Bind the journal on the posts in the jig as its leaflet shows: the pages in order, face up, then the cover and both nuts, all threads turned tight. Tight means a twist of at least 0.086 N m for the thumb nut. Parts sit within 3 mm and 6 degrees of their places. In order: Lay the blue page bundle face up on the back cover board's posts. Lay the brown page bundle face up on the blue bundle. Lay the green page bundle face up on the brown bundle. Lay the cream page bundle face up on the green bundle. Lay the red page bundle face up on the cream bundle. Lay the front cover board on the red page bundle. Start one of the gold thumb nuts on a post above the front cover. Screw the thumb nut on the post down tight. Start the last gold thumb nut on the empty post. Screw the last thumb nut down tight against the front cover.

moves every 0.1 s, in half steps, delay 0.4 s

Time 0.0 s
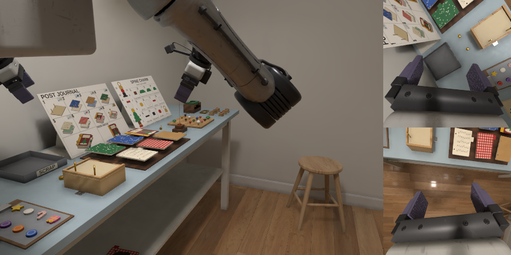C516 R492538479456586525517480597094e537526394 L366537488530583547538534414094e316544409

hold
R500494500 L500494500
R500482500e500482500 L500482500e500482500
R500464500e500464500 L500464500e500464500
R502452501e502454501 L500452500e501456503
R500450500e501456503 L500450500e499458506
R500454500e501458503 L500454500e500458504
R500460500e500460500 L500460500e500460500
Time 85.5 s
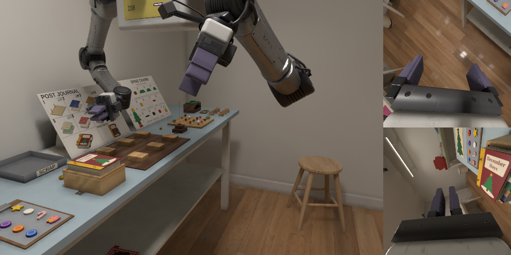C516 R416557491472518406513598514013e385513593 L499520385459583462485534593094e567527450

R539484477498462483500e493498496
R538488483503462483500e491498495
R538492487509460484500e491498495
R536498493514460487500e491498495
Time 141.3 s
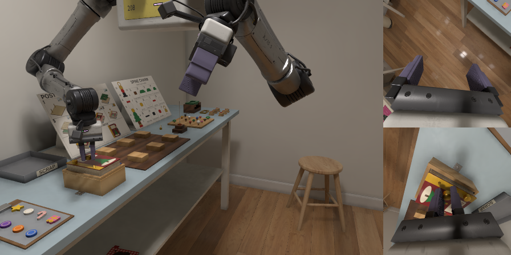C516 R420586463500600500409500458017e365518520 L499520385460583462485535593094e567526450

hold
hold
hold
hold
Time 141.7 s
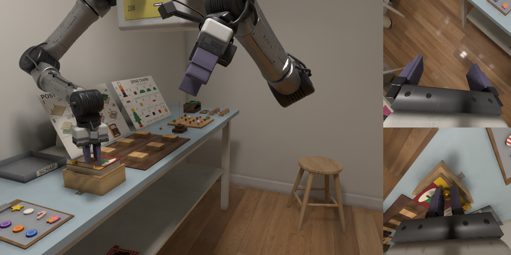C516 R422587461500600500419500441017e365515514 L499520385459583462485534593094e567527450

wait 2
R502508501
R502516501e502496489
R502518501e498492483
R498512499e498492483
R498510499e499492486
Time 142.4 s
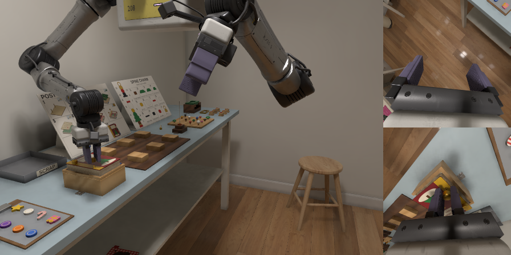C516 R422587462500600500419500441017e365515514 L499520385459583462485534593094e567527450

R500508500e498492487
hold
hold
hold
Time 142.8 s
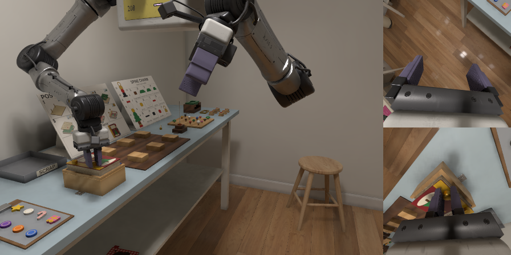C516 R422590462500600500419500441017e364514511 L499520385459583462485534593094e567527450

R500504500500544500500
R500504500500590500500
R501504498500608500500
R501504498500610500500
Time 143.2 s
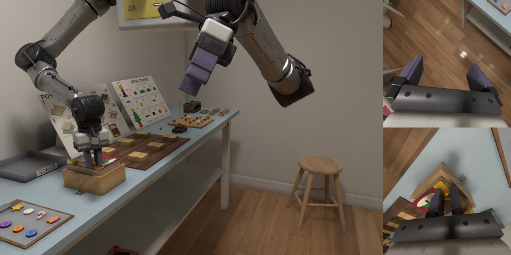C516 R422591462500600500419500441017e364513510 L499520385459583462485534593094e567527450

R501504498500610500500
R503504499500610500500
R503504499500612500500e543538546
R501504498500612500500
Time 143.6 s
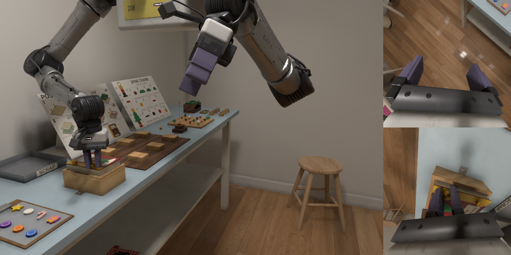C516 R423591462500600500400500500017e367518516 L499520385459583462485534593094e567527450

R501504498500610500500
R501504498500610500500
R501504498500610500500
R501504498500610500500
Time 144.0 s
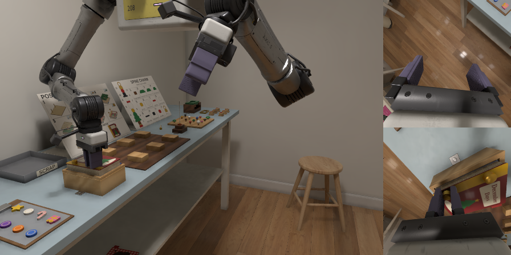C516 R423591462500600500433500574017e374526525 L499520385459583462485534593094e567527450

R501504498500610500500
R501504498500610500500e572530531
R501504498500612500500
R501504498500612500500
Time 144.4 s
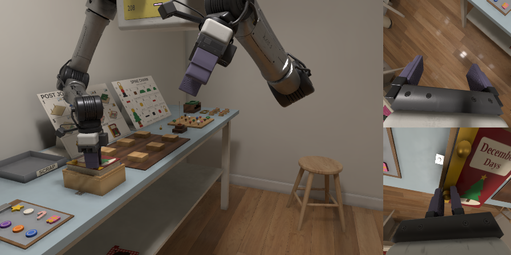C516 R423591462500600500508500600017e385532533 L499520385459583462485534593094e567526450

R501504498500612500500
R501504498500610500500
R501504498500610500500
R501504498500610500500
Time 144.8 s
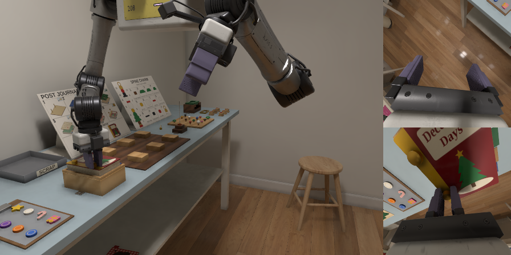C516 R423591462500600500585500553017e403539541 L499520385459583462485534593094e567527450

R501504498500612500500
R501504498500612500500
R501504498500610500500
R501504498500610500500
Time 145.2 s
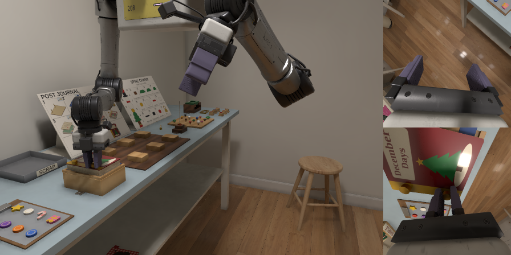C516 R422591462500600501599500484017e416542543 L499520385459583462485534593094e567527450

R501504498500610500500
R500504500500604500510e557488485
R500504500500564500506
R500504500500522500500
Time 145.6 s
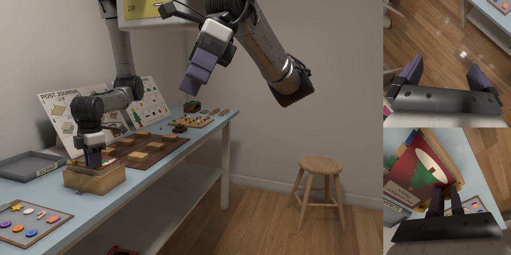C516 R422591462500600501546500411017e441541541 L499520385459583462485534593094e567527450

hold
R500504500500502500500
hold
hold
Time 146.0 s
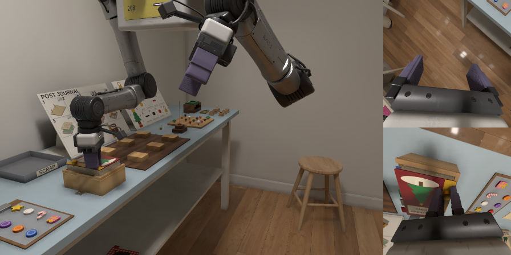C516 R422591462500600500499500400017e449539538 L499520385459583462485534593094e567527450

hold
hold
hold
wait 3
R500500500500454500500e456510516
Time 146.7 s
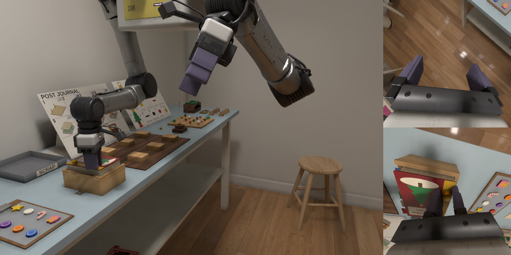C516 R422591462500600500498500400023e450539538 L499520385459583462485534593094e567527450

R500500500500408500500
R496500502500392500500
R500500500498392499500
R500500500501392498500
R497498501501390498500
R498498499500390500500
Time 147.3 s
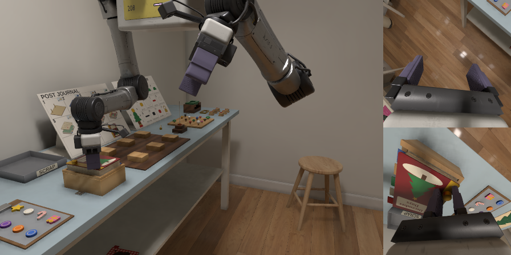C516 R422591462500600500550501414023e436542542 L499520385459583462485534593094e567527450

R500500500500392500500
R500500500501392498500
R500500500501392498500
R500498500499392497500
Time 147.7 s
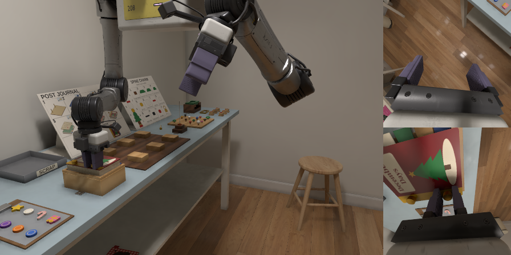C516 R422591462500600501595501469023e422542543 L499520385459583462485534593094e567527450

R501498498499392497500
R498500499500392500500
R498500499500390500500
R500498500501392498500
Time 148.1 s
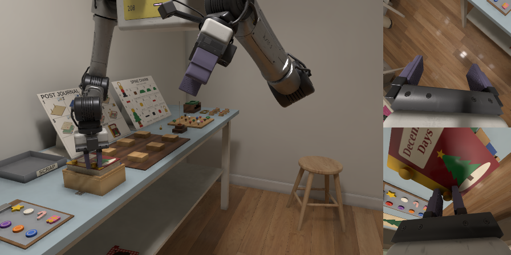C516 R422591462500600500582500557023e399538540 L499520385459583462485534593094e567527450

R500498500501392498500
R500500500500392500500
R500500500500392500500
R501498498501392498500
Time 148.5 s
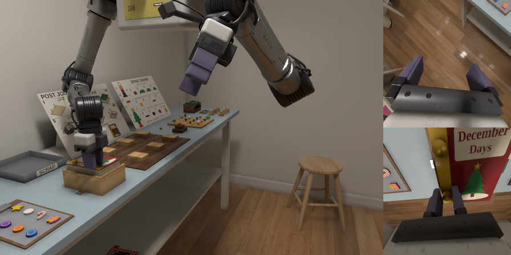C516 R422591462499600500513500599023e385533533 L499520385459583462485534593094e567527450

R500498500501392498500
R500500500500392500500
R500500500500392500500
R501498498501392498500
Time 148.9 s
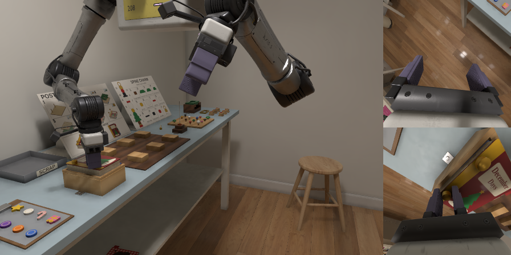C516 R423591462500600500437500577023e374526525 L499520385459583462485534593094e567527450

R498498499501390498500
R498498499500390500500
R500498500500398500500
R500500500501438498500
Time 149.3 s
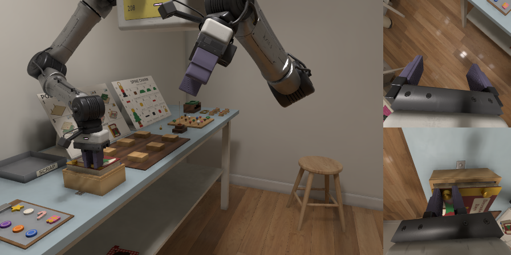C516 R423591462500600500401500516023e369520518 L499520385459583462485534593094e567527450

R500500500
R502500501500498500500
hold
R500500500
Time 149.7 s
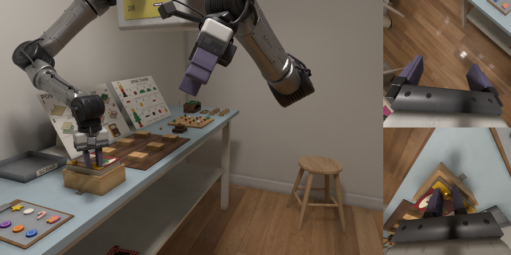C516 R422590462500600500419500441023e363510507 L499520385459583462485534593094e567527450

R497500501500500500477
R500500500
hold
hold
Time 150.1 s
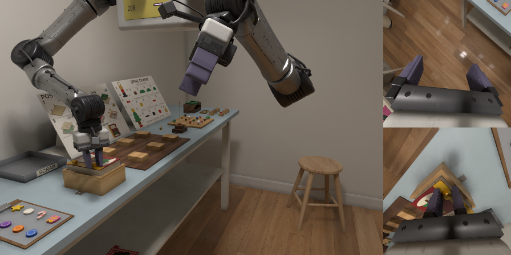C516 R423590462500600500420500440023e363510507 L499520385459583462485534593094e567527450

R498500499502508501500
R498500499502546501500
R500500500500588500500e516534544
R500500500500606500500
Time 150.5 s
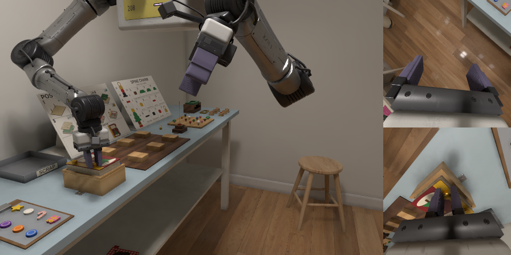C516 R423590462500600500420500440017e363510507 L499520385459583462485534593094e567527450

R498500499500608500500
R499500497499608502500
R499500497499608502500
R498500499499608502500
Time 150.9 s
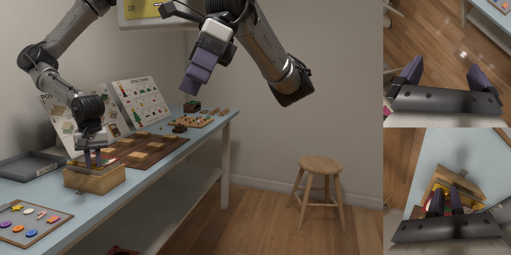C516 R423590462500600500402500481017e365514511 L499520385459583462485534593094e567527450

R498500499500608500500
R498500499500608500500
R498500499499610502500e548536542
R498500499499610502500
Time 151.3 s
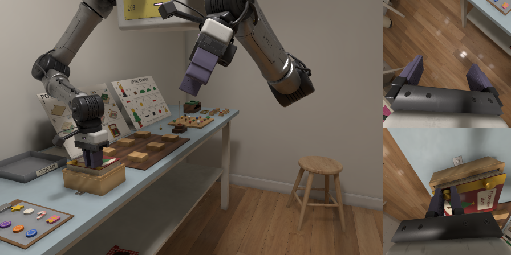C516 R423590462500600500426500567017e372524523 L499520385459583462485534593094e567526450

R498500499500610500500
R498500499500608500500
R500500500500608500500
R500500500500608500500
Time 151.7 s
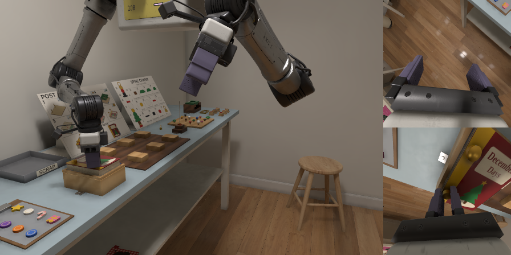C516 R423590462500600500499500600017e382531532 L499520385459583462485534593094e567527450

R500500500500608500500
R500500500502608501500
R500500500502608501500
R500500500500608500500
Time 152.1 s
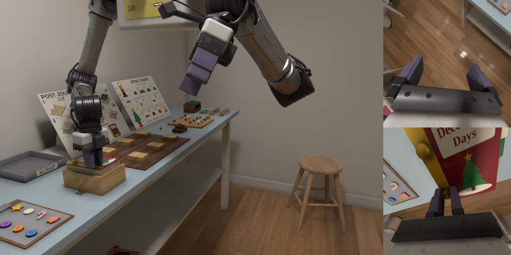C516 R423590462500600500565500576017e391536537 L499520385459583462485534593094e567527450

R502500501499608502500
R502500501499608502500
R502500501500608500500
R503500499500608500500
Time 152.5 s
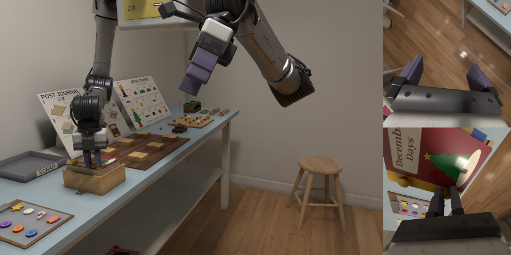C516 R422591462500600500600500493017e411541542 L499520385459583462485534593094e567527450

R501500498500608500500
R501500498500610500500
R501500498499602502510
R503500499499562502506
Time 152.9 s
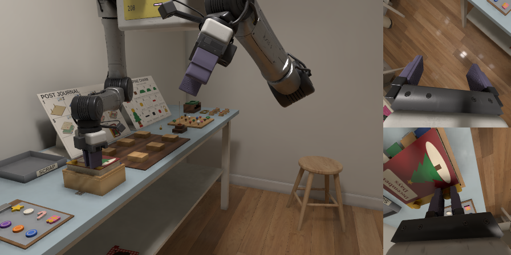C516 R422591462500600500563500422017e431542543 L499520385459583462485534593094e567527450

R503500499500520500500
R501500498500502500500
hold
hold
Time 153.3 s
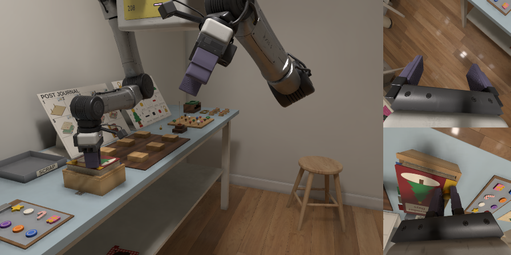C516 R422591462500600500499500400017e448539539 L499520385459583462485534593094e567527450

hold
hold
hold
hold
R500500500500454500500
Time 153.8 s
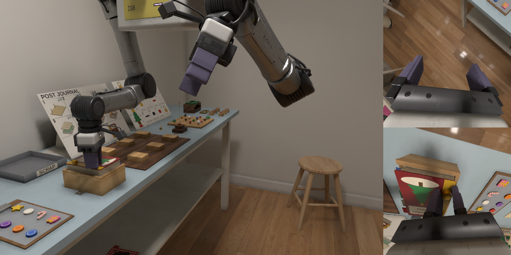C516 R422591462500600500498500400023e448539539 L499520385459583462485534593094e567527450

R500500500500408500500
R497500501500392500500
R500500500501390498500e401508514
R500500500501390498500
R497502501500390500500
R500502500501392498500
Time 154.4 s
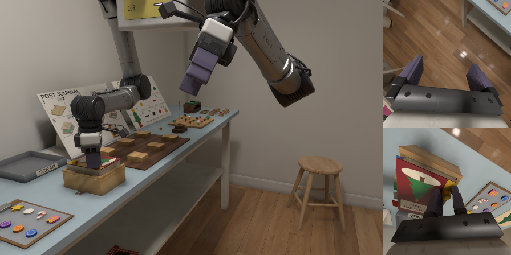C516 R423591462500600500531500405023e441541541 L499520385459583462485534593094e567527450

R500500500501392498500
R498498499499392497500
R499500502499392497500
R500500500500392500500
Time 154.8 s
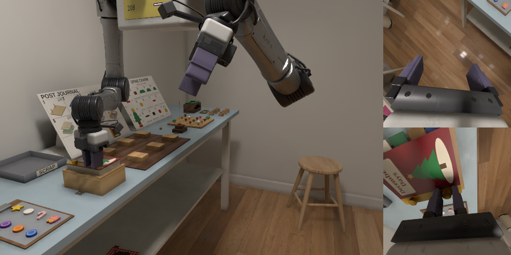C516 R422591462499600500591501459023e420542543 L499520385459583462485534593094e567526450

R500500500500392500500
R500500500501392498500
R498500499501392498500
R498500499500392500500
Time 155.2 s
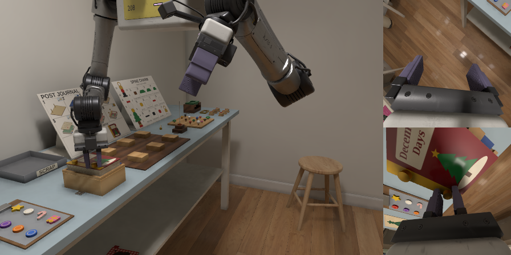C516 R422591462500600500587500549023e398538539 L499520385459583462485534593094e567526450

R500500500500392500500
R500498500501392498500
R500498500501390498500
R500500500501392498500
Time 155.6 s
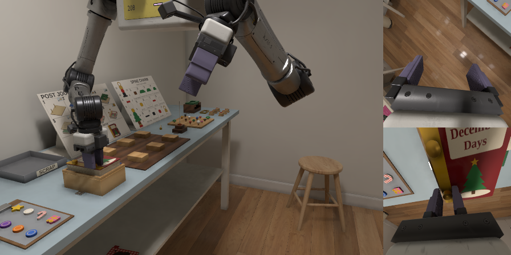C516 R422591462500600500534500594023e387534535 L499520385459583462485534593094e567526450

R500500500500392500500
R498500499498392499500
R500500500501392498500
R500500500501392498500
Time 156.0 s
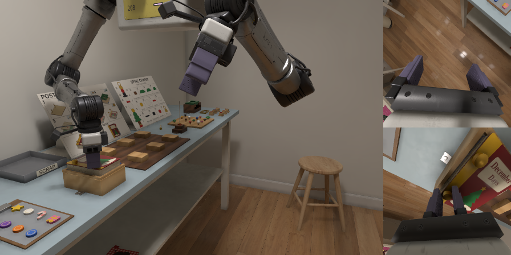C516 R422591462500600500454500589023e376527527 L499520385459583462485534593094e567526450

R501498498500392500500
R500498500500392500500
R500500500501400498500e484468460
R500500500501438498500
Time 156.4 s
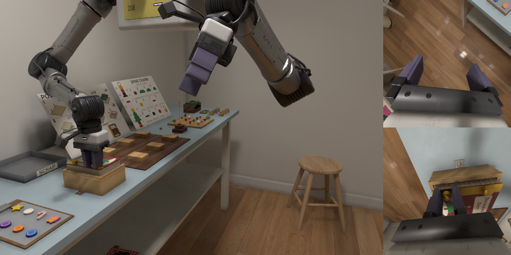C516 R422591462500600500401500516023e367517515 L499520385459583462485534593094e567526450

R500500500500478500500
hold
hold
R500498500500500500477
